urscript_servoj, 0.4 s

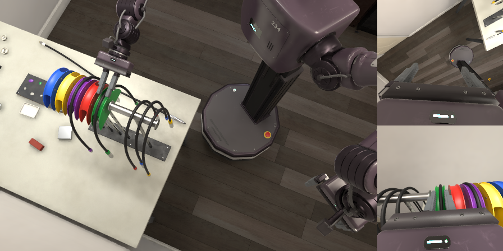R joints 52 59 -55 107 -21 -12 75, 654 -139 1276, 78 55 -30, 57 -82 0, 20. L joints 12 145 -13 100 -84 53 90, 326 498 1413, 0 0 -100, 0 -100 0, 110. Torso joints 929. Base. Camera 634 339 2220, -15 -24 -96, -84 54 0
servoj([0.9012, 1.0381, -0.9542, 1.8590, -0.3690, -0.2043, 1.3131]) # right
rq_move(208) # right
servoj([0.2129, 2.5263, -0.2307, 1.7451, -1.4646, 0.9274, 1.5716]) # left
rq_move(0) # left
set_torso([0.929])
set_base([0.000, 0.000, 0.0000])

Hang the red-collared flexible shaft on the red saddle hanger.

servoj([0.9272, 1.0402, -0.9287, 1.9627, -0.4326, -0.2953, 1.3860]) # right
servoj([0.2137, 2.5262, -0.2319, 1.7449, -1.4647, 0.9274, 1.5704]) # left
set_base([0.000, 0.000, 0.0005])
